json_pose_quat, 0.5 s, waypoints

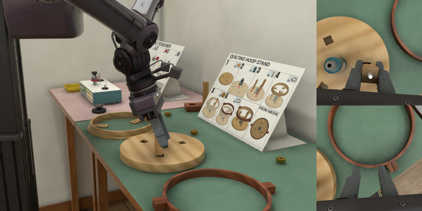R 337 -298 153, 34 -9 -93, -26 -97 0, 30. L 352 -123 130, 43 -9 -90, -22 -98 -1, 21. Base. Camera 218 -1120 471, 12 95 -27, 99 -13 0
{"right": {"position": [0.337, -0.298, 0.153], "rotation": [0.023, 0.975, -0.128, 0.179], "gripper": 0.030}, "left": {"position": [0.352, -0.123, 0.130], "rotation": [0.021, 0.968, -0.108, 0.225], "gripper": 0.021}, "base": [0.000, 0.000, 0.000]}

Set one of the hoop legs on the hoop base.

{"right": {"rotation": [0.024, 0.975, -0.128, 0.180]}, "left": {"position": [0.354, -0.121, 0.129], "gripper": 0.009}}
